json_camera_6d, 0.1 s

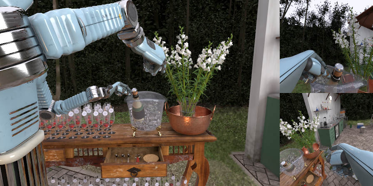R 25 -84 656, -38 57 73, 91 11 39, 0, tips 35 119 86, 32 167 127, 6 62 69, -10 58 62, -22 57 57. L -65 2 1106, 79 56 27, -15 59 -79, 0, tips 17 -82 126, 19 -92 127, 6 -75 74, -10 -64 58, -22 -63 51. Camera 1342, -2 -98 -18
{"right": {"position": [0.025, -0.084, 0.656], "rotation": [-0.144, -0.813, 0.564, 0.912, 0.112, 0.394], "gripper": 0.000, "thumb": [0.035, 0.119, 0.086], "index": [0.032, 0.167, 0.127], "middle": [0.006, 0.062, 0.069], "ring": [-0.010, 0.058, 0.062], "little": [-0.022, 0.057, 0.057]}, "left": {"position": [-0.065, 0.002, 1.106], "rotation": [0.599, -0.583, -0.549, -0.150, 0.592, -0.792], "gripper": 0.000, "thumb": [0.017, -0.082, 0.126], "index": [0.019, -0.092, 0.127], "middle": [0.006, -0.075, 0.074], "ring": [-0.010, -0.064, 0.058], "little": [-0.022, -0.063, 0.051]}}

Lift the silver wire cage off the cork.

{"right": {"position": [0.025, -0.084, 0.657], "rotation": [-0.146, -0.812, 0.566, 0.911, 0.112, 0.396], "gripper": 0.000, "thumb": [0.035, 0.118, 0.086], "index": [0.032, 0.167, 0.127], "middle": [0.006, 0.063, 0.069], "ring": [-0.010, 0.058, 0.062], "little": [-0.021, 0.057, 0.056]}, "left": {"position": [-0.066, 0.001, 1.106], "rotation": [0.599, -0.582, -0.550, -0.151, 0.592, -0.792], "gripper": 0.000, "thumb": [0.019, -0.108, 0.112], "index": [0.024, -0.061, 0.110], "middle": [0.007, -0.073, 0.071], "ring": [-0.011, -0.065, 0.058], "little": [-0.021, -0.063, 0.051]}}
